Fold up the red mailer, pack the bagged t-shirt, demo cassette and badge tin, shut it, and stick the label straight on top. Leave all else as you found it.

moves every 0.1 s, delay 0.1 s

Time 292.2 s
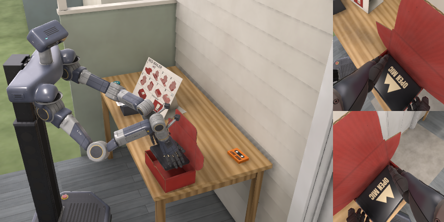C532 R504786614489572569558561446029t555604574i527643597m505654601r483645597l460623585e421762579 L501785621545572447504439421030t556396574i527357597m504346601r483355597l461378585e431743685

hold
R498499503r500497503
R497503504 L499503500r500503504
R497509505m500498501r500497504l499499501 L499509500l499500500
R497517505r501497504 L499516499m500501501
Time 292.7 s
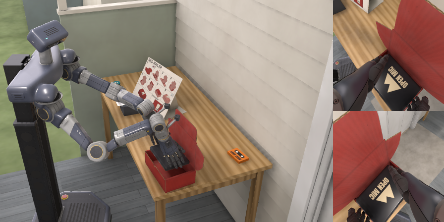C532 R504786614489572569558561446030t555604574i527643597m505655601r482645596l460623585e421762579 L501786621545572447504439421030t556396574i527357597m504346601r482354597l461377585e431743685

R497523504 L499521499r501503504
R498525503l500501500 L499525499r501503503
R498526503m500500501 L499525499m501501502
R498526504 L498526500m501502502r501505505
R497527504m500498502l501499501 L499525499m500501501r501504504
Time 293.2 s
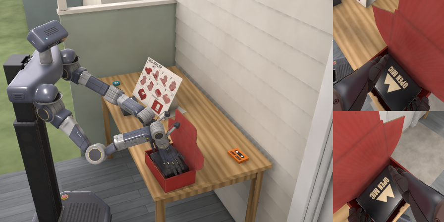C532 R504797614490572569558560446030t555604574i527643597m504654600r482646596l459623585e418767581 L501797621545572447504440420030t556396574i527357597m504346601r482354596l460377585e429748684

R497524504m500497503r501495506e496505502 L499523499r501504504
R497522504m500497504 L499519498m500499499r501503503
R497518504l500501499 L499516498499500499500r501503502
R497513505m500497504 L498512498r501503502
R498506504l500501499 L498505500r501503501
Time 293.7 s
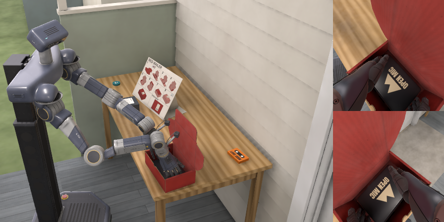C532 R504812614489572568558560445030t555604574i527643597m504655600r482647596l460622586e416771582 L501811621545572448504440420029t556396574i527357597m505347602r482356598l460377585e426751682

R499503502m500497503r501494506 L498501501r500502500
R500502501m500497503l500499500 L499501502r499501499
R500501500m500497503r501494505 L499500503r499500499
R499501499l499501498 L498500504r499499498
R499501499m500501500l499501499 L497500505r499499500l501500500
